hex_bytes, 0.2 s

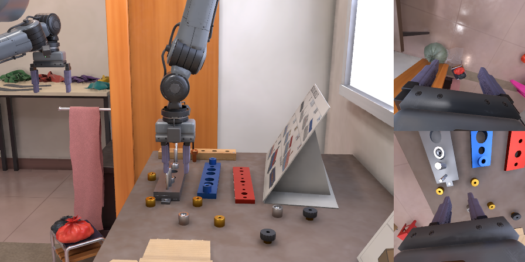R -52 359 1022, 0 100 0, 100 0 -6, 40. L -481 217 1406, 0 100 0, -100 0 -5, 94. Base. Camera 466, 0 25 97, 100 0 0

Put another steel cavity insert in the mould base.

62088C8EE800800800930800800800800800800000800800800
